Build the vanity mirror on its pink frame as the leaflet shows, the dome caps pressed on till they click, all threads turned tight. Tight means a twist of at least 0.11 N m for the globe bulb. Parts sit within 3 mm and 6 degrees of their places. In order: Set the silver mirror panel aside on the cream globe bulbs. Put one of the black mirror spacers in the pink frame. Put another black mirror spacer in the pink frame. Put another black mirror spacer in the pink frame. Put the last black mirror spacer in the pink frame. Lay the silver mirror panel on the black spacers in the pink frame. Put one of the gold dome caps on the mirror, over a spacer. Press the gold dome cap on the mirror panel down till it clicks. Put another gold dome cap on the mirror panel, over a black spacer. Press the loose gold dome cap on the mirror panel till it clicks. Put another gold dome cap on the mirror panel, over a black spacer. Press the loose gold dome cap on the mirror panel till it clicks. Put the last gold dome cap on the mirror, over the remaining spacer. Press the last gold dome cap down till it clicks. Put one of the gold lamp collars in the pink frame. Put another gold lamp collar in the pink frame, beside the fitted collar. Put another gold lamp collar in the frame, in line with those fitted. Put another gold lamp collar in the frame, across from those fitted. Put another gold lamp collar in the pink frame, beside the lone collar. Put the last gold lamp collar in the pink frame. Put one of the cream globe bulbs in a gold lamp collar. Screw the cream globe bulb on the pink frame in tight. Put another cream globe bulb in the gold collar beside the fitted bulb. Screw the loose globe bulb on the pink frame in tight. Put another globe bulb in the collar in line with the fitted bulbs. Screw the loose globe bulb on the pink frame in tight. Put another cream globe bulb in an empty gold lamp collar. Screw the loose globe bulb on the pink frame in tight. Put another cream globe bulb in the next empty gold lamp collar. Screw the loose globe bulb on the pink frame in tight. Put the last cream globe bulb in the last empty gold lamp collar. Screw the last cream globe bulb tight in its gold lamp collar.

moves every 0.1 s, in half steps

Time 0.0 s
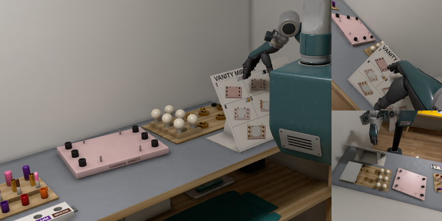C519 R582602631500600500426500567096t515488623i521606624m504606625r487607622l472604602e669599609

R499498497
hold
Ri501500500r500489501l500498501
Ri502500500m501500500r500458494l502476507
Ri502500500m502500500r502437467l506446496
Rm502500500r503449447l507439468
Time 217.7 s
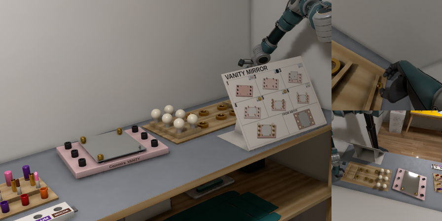C519 R591652757500600499453501588032t515523624i524570626m506570625r491540566l479539560e640545691

hold
R501514492
R501530490
R499538490
R499534494
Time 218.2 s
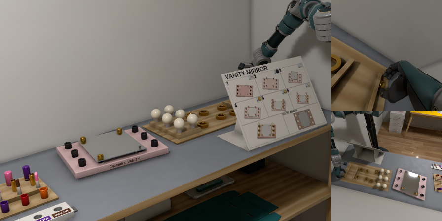C519 R591657756500600499453501588032t515523624i524570626m506570625r491540566l479539560e640549692

R501526494
R501516494
hold
R501502492
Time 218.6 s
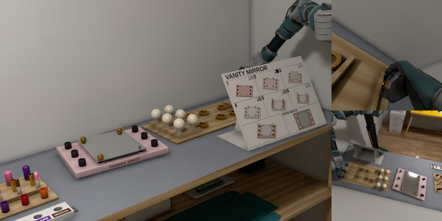C519 R591661756500600499453501588032t515523624i524570625m506570625r491540566l479539560e640553692

hold
hold
Rt500501501i500497500m500497500
Rt500503501i500495500m500495500
Rt500504500
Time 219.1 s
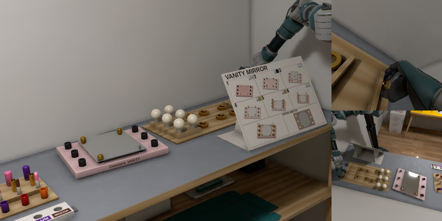C519 R591661756499600499453500588030t515524624i524569626m506569625r491540566l479539560e640553692

Rt500505500i500495500m500495500
Rt500506500i500495500m500495500
Ri500495500m500495500
Rt500507500i500494500m500495500
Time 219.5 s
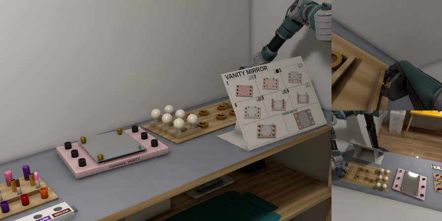C519 R591661756500600499453501588020t515526625i524562626m506561625r491540566l479539560e640552692

Rt500508499i500494500m500495500
Rt500509499i500494500m500495500
Rt500505499i500498500m500499500
R498504498t500510498i499497499m500499499l500500499
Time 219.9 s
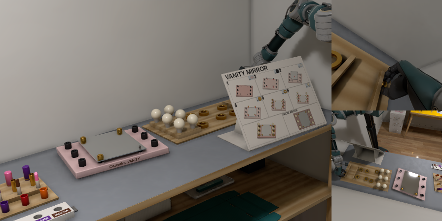C519 R591661756500600499453501588016t515527626i524558626m506558626r491540566l479539560e639552692

Rt500514496i499495497m500497497r500500497l500500497
R498502498i499495498m500496498l501500497
R498490498t501514496i499494498r500500497
R498472498m500496499r500500497l501501498
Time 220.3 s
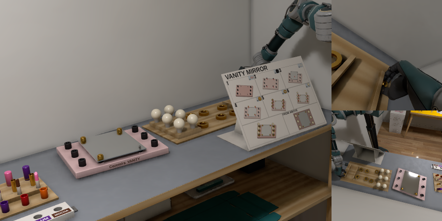C519 R591661756500600499453501588014t515529625i524558626m506558625r491540563l479539557e639552692

R498450496t501511498l500500498
R501434492t501509498i499494498r499500497l500500498
R503424492r499501498l500500498e503440492
R503420492t502509498
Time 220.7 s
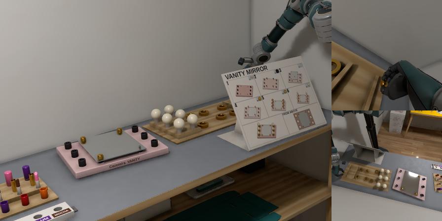C519 R591649757500600499453501588014t515529625i524559626m506559626r490540560l479540554e641541691

R501426492l500501499
R499440492
R499466494r500501499
R499488494
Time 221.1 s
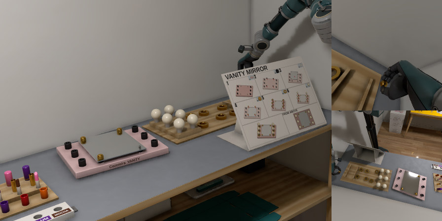C519 R591636756500600499453501588014t515529625i524558626m506558625r490541559l478541553e644533689

hold
hold
hold
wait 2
R497500492
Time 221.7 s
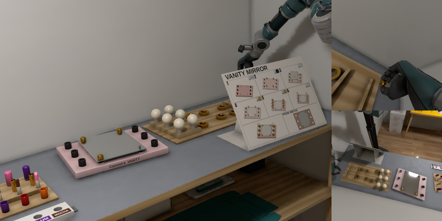C519 R591636756500600499453501588014t515529625i524558626m506558625r490541559l478541553e644533689

hold
hold
hold
B500499503
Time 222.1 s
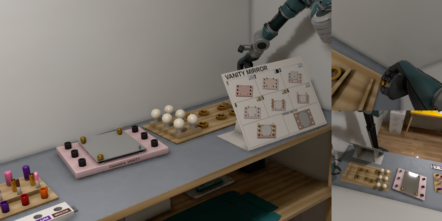C519 R591636756500600499453501588014t515529625i524558626m506558625r490541559l478541553e644533689

B501497515
B502493533
B503488551
B504485562
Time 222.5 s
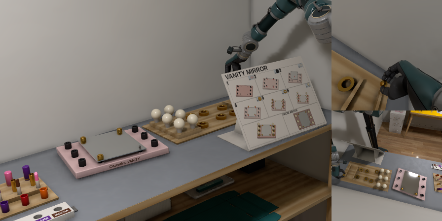C519 R576636752500600499446500584014t515529625i524558626m506558625r490541559l478541553e634533689

B504485564
B503487557
B502491543
B501495523
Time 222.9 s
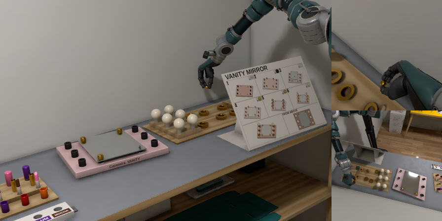C519 R543637739500600499433501574014t515529625i524558626m506558625r490541559l478541553e612532687

hold
hold
Rt503510498
hold
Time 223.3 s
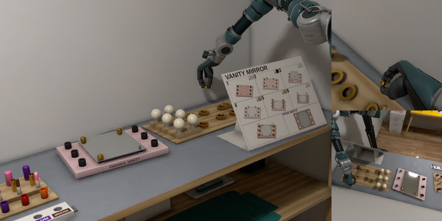C519 R543636739500600499432501574014t516529625i524558626m506558625r490541559l478541553e611532687

hold
hold
hold
hold
R501498492500498500500
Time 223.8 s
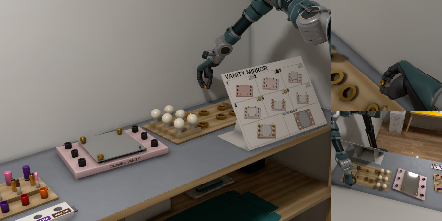C519 R542637738500600499432501574014t517529625i524559626m506558625r490541559l478541553e611533687

R494500483500492500500t500510498
R487500472500482500500
R478500456500472500500
R472498443502462501500
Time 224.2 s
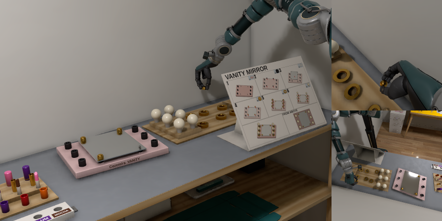C519 R539637734500600499424501565014t516529625i524558626m506558625r490541559l478541553e612533687

R462498424502452501500
R454500411500442500500
R445500399500436500500
R443500394500434500500
